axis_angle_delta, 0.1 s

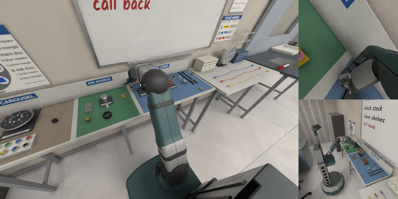R 715 -53 22, 1 -13 -99, 100 7 0, 4, tips 14 32 125, 16 56 125, 6 44 67. Base. Head -27 44. Camera 14 135 566, 64 -33 -69, -46 -89 0

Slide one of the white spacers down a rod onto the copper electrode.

position: 0.0 -0.1 2.6; rotation: -0.79 0.28 -0.55 0.1; gripper: 0.0; thumb: 0.3 1.2 -0.3; index: 0.2 -1.1 -0.4; middle: 0.0 0.0 -0.3
base: 0.0 0.0 0.0
